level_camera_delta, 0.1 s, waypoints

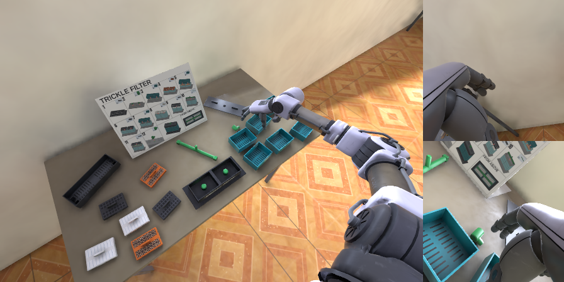R 200 704 557, -1 100 -1, -84 0 55, 95, tips 15 -8 124, 26 102 125, 5 102 125, -11 40 66, -27 38 59. L -530 507 -125, -36 93 5, 83 34 -45, 96, tips 15 12 123, 26 -105 124, 5 -106 125, -16 -106 122, -40 -102 103. Base. Head -46 57. Camera 1577, 0 84 54, 100 0 0

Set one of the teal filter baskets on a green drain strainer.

R524505530501515499501t500499499i500500500m500500500r500500500l500500500 L500500500499501499500 B500500500 E502500
